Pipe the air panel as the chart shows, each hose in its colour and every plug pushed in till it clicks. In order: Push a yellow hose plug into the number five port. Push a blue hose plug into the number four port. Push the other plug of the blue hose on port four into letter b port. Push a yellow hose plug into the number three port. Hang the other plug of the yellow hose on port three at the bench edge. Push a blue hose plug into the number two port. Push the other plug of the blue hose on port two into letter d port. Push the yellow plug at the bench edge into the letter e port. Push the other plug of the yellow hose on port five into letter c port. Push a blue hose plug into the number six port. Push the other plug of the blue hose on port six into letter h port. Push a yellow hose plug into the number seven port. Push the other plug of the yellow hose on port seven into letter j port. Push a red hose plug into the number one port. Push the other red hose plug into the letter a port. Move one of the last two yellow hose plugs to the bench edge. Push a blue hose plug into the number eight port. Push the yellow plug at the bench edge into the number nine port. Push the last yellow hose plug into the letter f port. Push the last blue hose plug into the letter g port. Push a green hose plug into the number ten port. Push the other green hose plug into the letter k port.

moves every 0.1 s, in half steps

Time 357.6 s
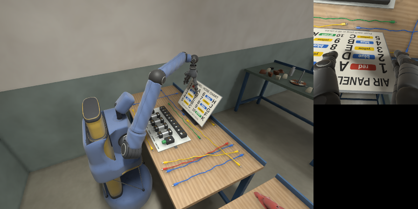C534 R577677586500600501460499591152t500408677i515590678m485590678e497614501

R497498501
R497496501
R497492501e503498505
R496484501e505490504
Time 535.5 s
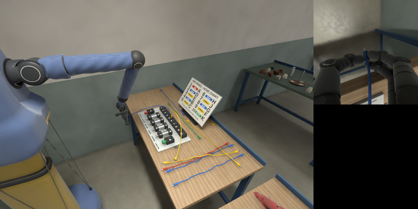C534 R421755557510595529485472595003t500485659i515514662m485508660e462578500

R511378496499496489500
R519380495499496489500
R534384496500496487500
R550392499500496487500
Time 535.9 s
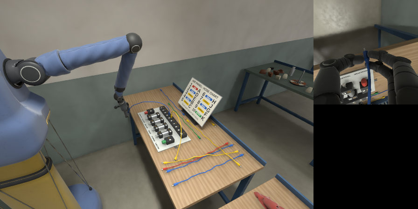C534 R425731556517594529480474595003t500485659i515514662m485508660e459552503

R571408500500496487500
R590424502498496486500
R603446502498496486500
R611462501498496486500
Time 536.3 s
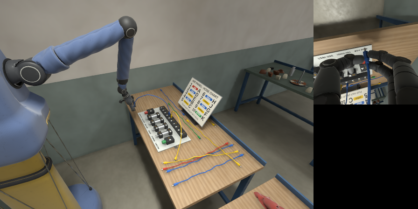C534 R443715557525592530475477594003t500485659i515514662m485508660e453532502

R616476502498498486500
R616482502498498486500
R618490502500496487500e498500506
R618496502500496487500e501510508
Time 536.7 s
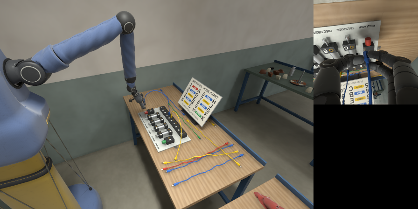C534 R468712558532590529471480594003t500485659i515514662m485508660e451527502

R616506502500496487500
R612518500499498489500
R597530500500498490500
R574538500501498493500
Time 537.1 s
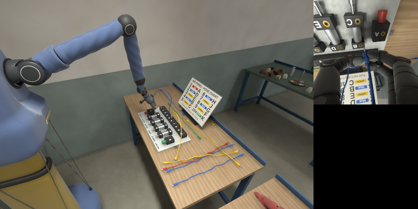C534 R491716559538588529467483593003t500485659i515514662m485508660e453532503

R544540499
R521534499
R504518498
R497504498
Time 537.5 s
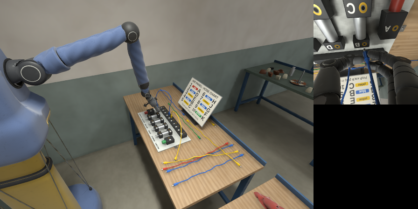C534 R498724559539587529467484593003t500485659i515514662m485508660e456540503

hold
R497496498501500498500
hold
R500498497
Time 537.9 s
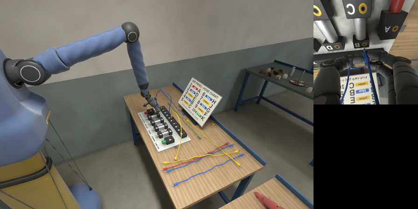C534 R498723559540587530467483593003t500485659i515514662m485508660e456541503

hold
hold
hold
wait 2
R495506496503500505500
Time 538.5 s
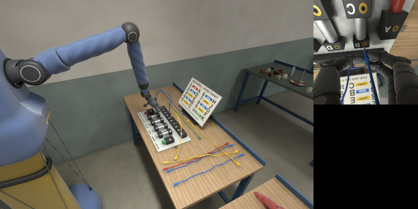C534 R498724559540587530467483593003t500485659i515514662m485508660e456541503

R494512495505500509500
R494510495
hold
R497496498502500501500
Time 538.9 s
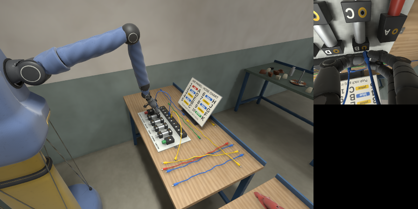C534 R497726559536588532467480592003t500485659i515514662m485508660e457542502

hold
hold
hold
hold
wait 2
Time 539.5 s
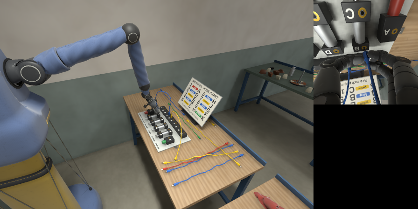C534 R497726559536588532467479592003t500485659i515514662m485508660e457542502

hold
R497500498503500500500
R498504496506500499500
R500506497504500498500
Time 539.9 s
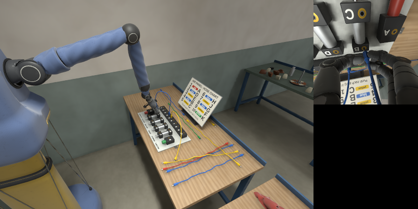C534 R496726559536587534467478592003t500485659i515514662m485508660e457543502

R501504498
R503504500
R501504498
R500502497
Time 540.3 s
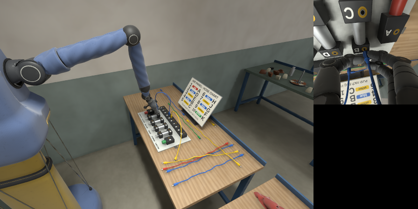C534 R497728559537587534467478592003t500485659i515514662m485508660e458545502

R498500499
R500500497
hold
hold
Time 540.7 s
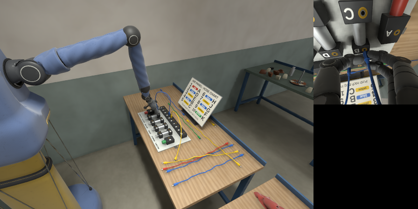C534 R497729559537587534467478592003t500485659i515514662m485508660e458545502

hold
hold
hold
hold
hold
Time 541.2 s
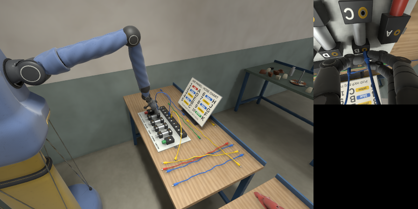C534 R497729559537587534467478592003t500485659i515514662m485508660e458545502

Rt500504498i500496498
Rt500507496i500493497m500497499
Rt500511494i500490495m500494497
Rt500512493i500488494m500493496
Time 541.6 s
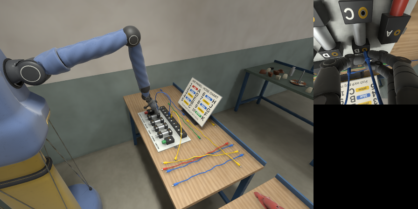C534 R497729559537587534467478592002t500486659i515514662m485507659e458545502

Ri500487493
Ri500485492m500496498
R498498499
R500502500
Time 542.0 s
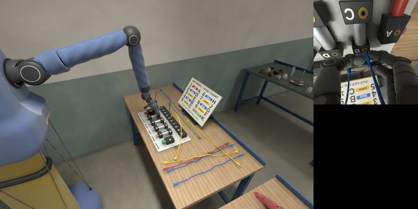C534 R497729559537587534467478592000t500487658i515515663m485503657e458545502

R500506500
R500510497
R500510497
hold
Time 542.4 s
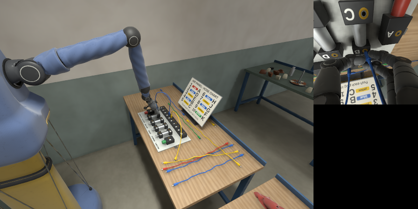C534 R497730559537587534467478592000t500488657i515516663m485503656e458547502

R498506499
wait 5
R498500499t500508496i500486492m500499500
R500498497t500502498i500493494m500506502
Rt500495500i500500496m500513503
